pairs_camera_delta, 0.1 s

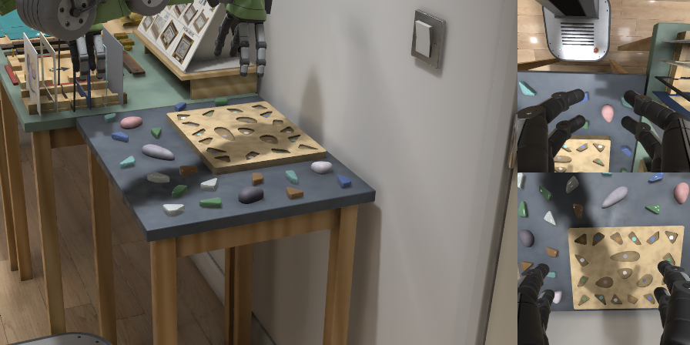R -43 -237 1820, -16 92 36, -40 -39 83, 126, tips 18 -74 147, 18 74 147, -18 74 147, -18 -74 147. L -379 -228 1913, -1 91 43, -40 -40 83, 47, tips 18 32 147, 18 -31 147, -18 -31 147, -18 31 147. Base. Camera 757, 2 -91 -42

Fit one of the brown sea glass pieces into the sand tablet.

R: position x=-1 y=+21 z=+10 | L: position x=+0 y=+21 z=+11 rotation rx=-0.1 ry=+0.0 rz=+0.0 grip=+1 index index_x=+0 index_y=+0 index_z=+0 middle middle_x=+0 middle_y=+0 middle_z=+0 ring ring_x=+0 ring_y=+0 ring_z=+0 | base forward=+0 left=+0 turn_left=+0.0
